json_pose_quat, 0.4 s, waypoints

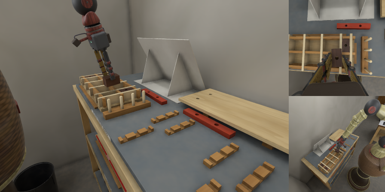R 546 25 150, 26 5 -97, -17 -98 -9, 36. Base. Camera 184 -571 321, 64 67 -38, 71 -70 -3
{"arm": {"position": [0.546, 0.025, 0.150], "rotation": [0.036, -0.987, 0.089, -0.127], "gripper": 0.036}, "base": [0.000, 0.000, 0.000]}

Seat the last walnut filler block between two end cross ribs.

{"arm": {"position": [0.512, -0.013, 0.139], "rotation": [0.034, -0.983, 0.123, -0.131], "gripper": 0.000}}
